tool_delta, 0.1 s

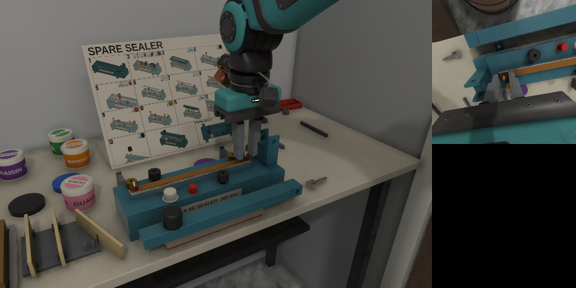R 57 295 564, 0 100 1, -87 0 -48, 21. Camera 379, 0 45 89, 100 0 0

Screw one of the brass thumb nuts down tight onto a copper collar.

R485503482
